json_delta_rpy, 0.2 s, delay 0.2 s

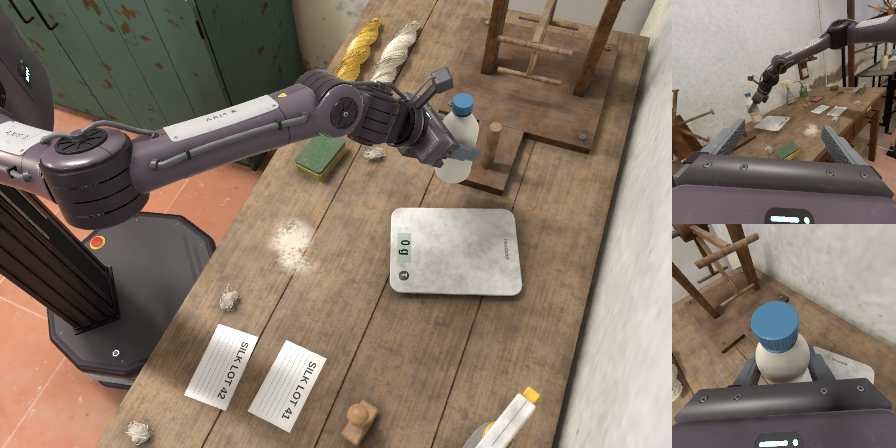R 762 -398 959, 75 4 -66, 5 -100 0, 57. L 491 38 1066, 14 -99 -7, -94 -11 -33, 110. Camera 427 -885 1659, 11 51 -85, 93 -35 -9

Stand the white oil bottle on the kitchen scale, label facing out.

{"right": {"position": {"x": -6.3, "y": -24.2, "z": -11.4}, "rotation": {"roll": 0.1, "pitch": 0.0, "yaw": 7.7}, "grip": 0.43}}
